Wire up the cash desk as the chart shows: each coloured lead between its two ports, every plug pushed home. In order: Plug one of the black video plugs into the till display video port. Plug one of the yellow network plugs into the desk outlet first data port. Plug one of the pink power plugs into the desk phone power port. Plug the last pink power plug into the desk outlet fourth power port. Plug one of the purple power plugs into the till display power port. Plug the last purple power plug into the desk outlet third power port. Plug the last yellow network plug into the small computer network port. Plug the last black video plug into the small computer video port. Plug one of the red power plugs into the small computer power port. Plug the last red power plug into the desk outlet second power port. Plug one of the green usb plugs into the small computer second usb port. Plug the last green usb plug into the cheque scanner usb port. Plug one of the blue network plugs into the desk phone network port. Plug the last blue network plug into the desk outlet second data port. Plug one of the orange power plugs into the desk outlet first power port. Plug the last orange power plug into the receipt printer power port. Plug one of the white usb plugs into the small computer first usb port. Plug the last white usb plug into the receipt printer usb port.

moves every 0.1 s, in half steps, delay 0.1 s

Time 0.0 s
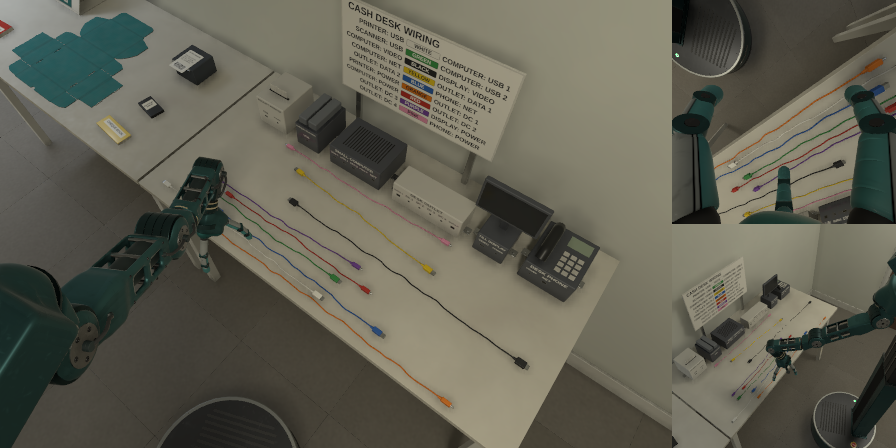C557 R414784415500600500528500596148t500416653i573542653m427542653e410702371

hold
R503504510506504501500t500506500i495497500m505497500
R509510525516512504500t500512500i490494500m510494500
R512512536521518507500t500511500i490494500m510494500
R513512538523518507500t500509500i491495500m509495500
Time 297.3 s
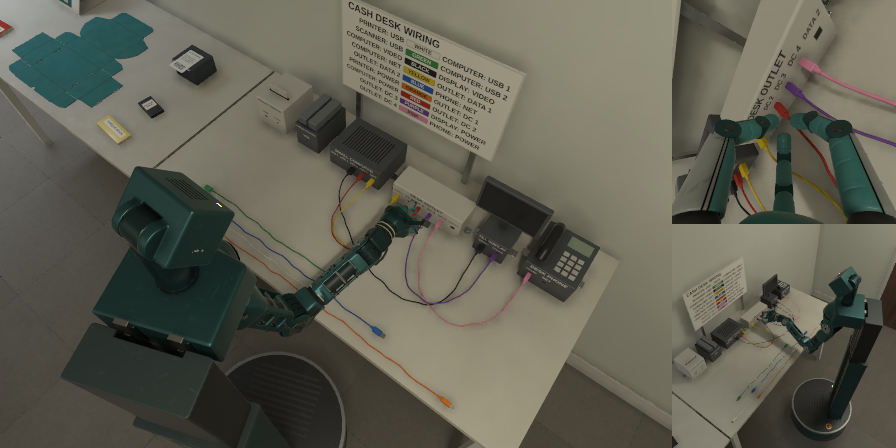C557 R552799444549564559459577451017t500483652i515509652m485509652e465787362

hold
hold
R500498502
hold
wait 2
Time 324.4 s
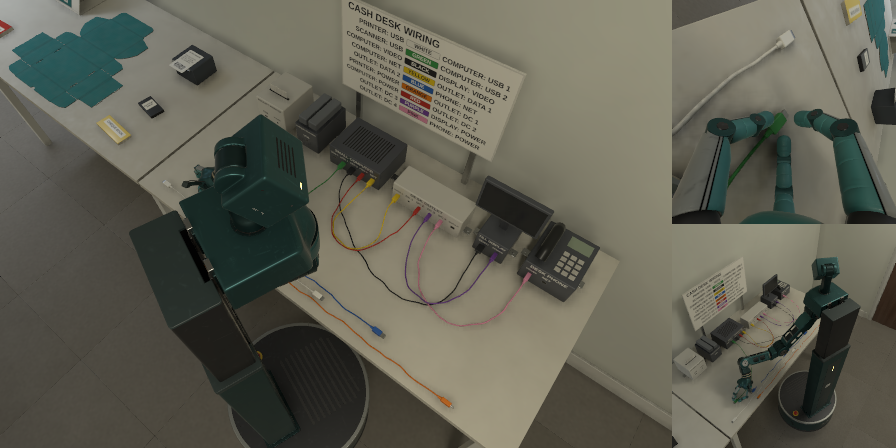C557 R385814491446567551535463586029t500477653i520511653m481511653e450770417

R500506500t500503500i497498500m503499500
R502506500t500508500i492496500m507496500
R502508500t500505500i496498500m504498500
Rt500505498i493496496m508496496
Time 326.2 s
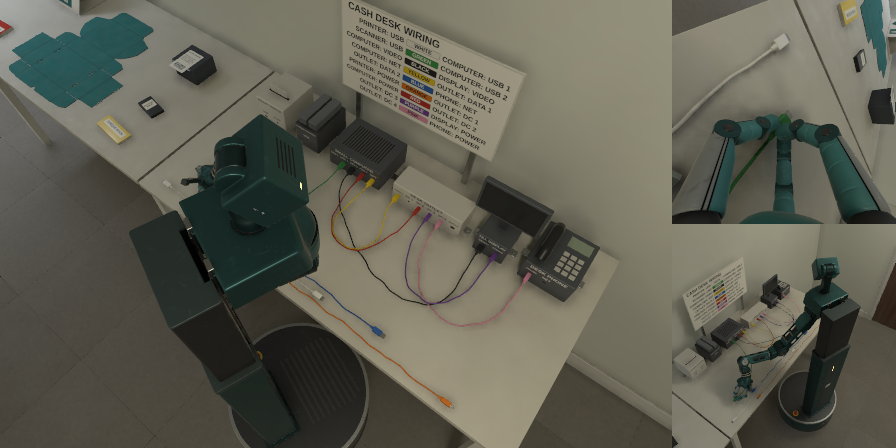C557 R385811491446567551535463586005t500485651i498499643m486508651e450770417

R522442505500518500500t500506498i507504504m507495497
R541458509500530500500i505503503
R558476516500536500500t500507497i502501501m509494495
R564486518500536500500t500506497m508494495
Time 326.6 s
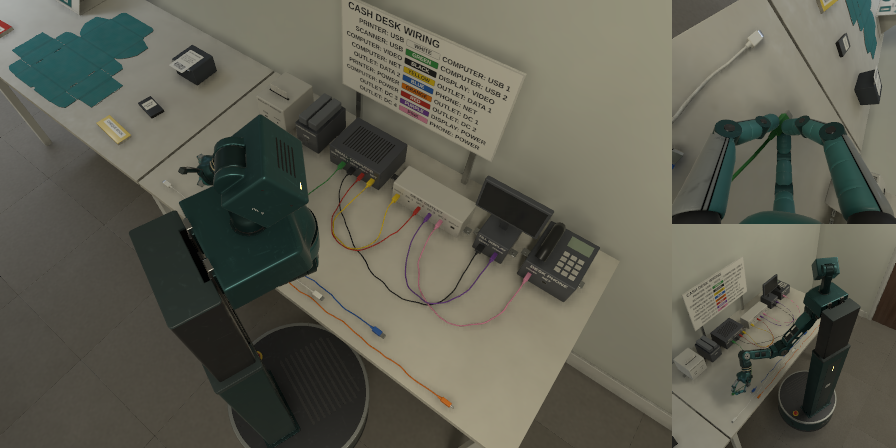C557 R391798493455567559548463579009t500484652i505503647m486508652e451771415

R566494519500536500500
R566498519500536500500m508495496
R566500519502536500500
R566500519502536500500
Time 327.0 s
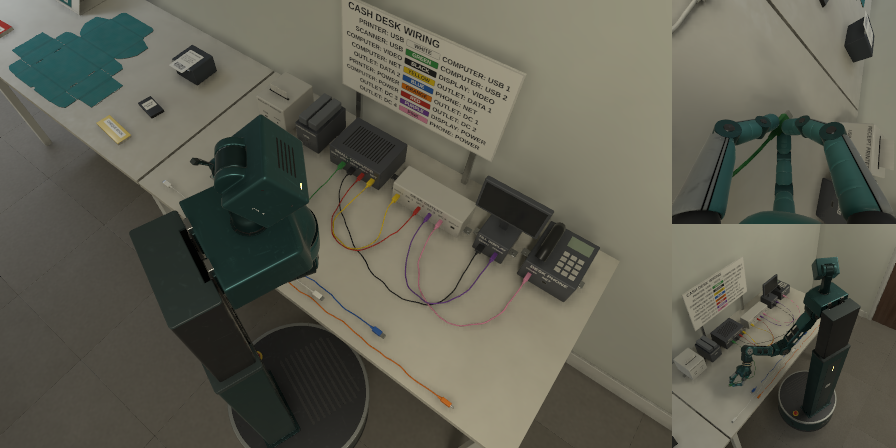C557 R404797497470567568565463566009t500484652i505503647m486508652e455775412

R566500519500536500500
R566500519500536500500
R566500519500536500500
R566500519500538500500
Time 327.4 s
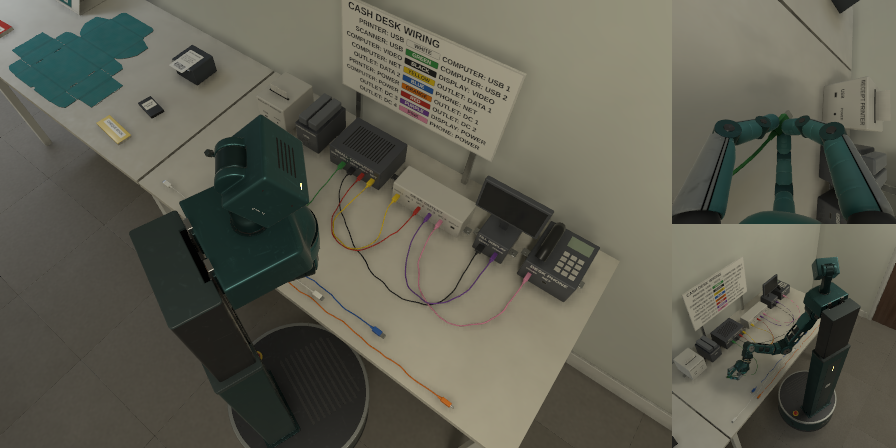C557 R421797501490567574582463544009t500484652i505503647m486508652e459778409

R564500520500538500500
R566500521500536500500
R566500521500536498500
R566500521502536498500
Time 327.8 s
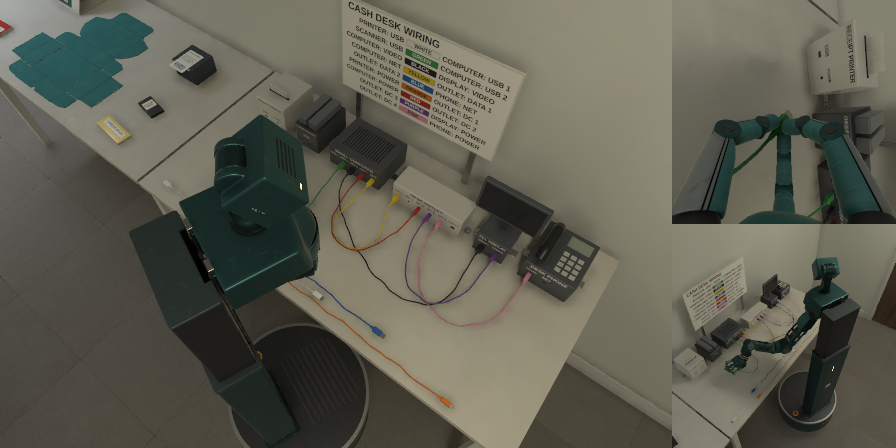C557 R435797506510567573591463521009t500484652i505503647m486508652e461779409

R566500521502536500500
R566502521500536500500
R561506526500536500500
R561512530500536500500
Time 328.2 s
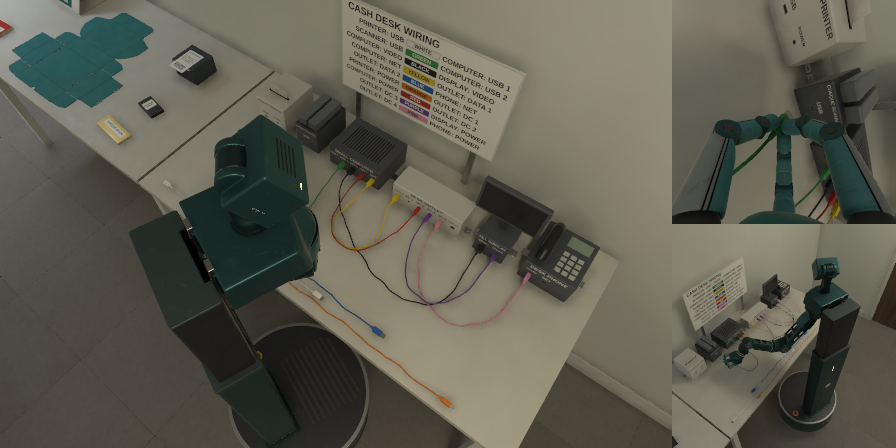C557 R450798510529567568593463496009t500484652i505503647m486508652e463778410

R556520535500536500500t500507497m509494496
R548526538500534500500t500509496i497499499m511492495
R538530537500522498500t500510495i495497497m513491493
R530528534t500512494i494496496m515490491
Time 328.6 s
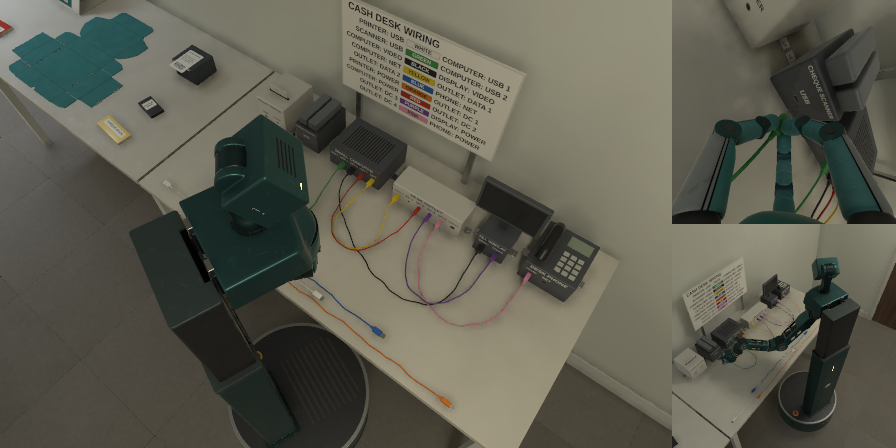C557 R460802517544567560590463475008t500485652i505503647m486508652e463774416

R519520523t500514493i494496496m517489489
R509508511t500515492i494497496m519488488
Rt500512494i499500500m515490491
Rt500507497i507504505m509493495
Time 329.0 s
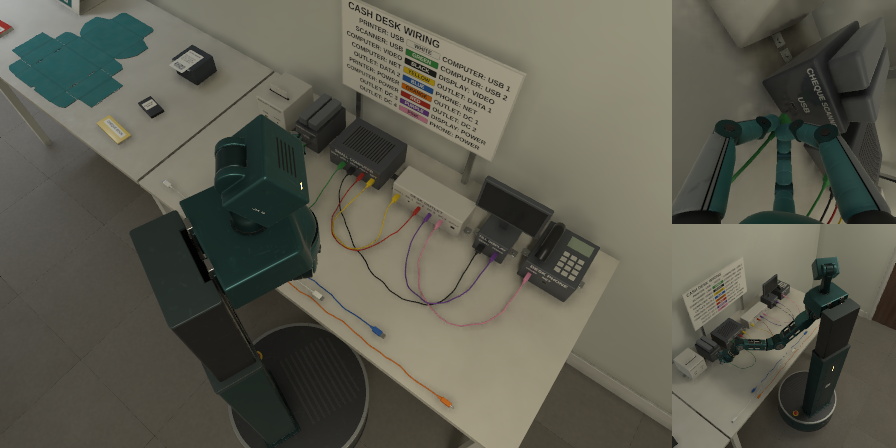C557 R465806522547567558588462472005t500485651i498499643m486508652e464771419

Rt500506497i508505505m508494495
Rt500506497i507504504m507494496
Rm507494496
Rm507494496
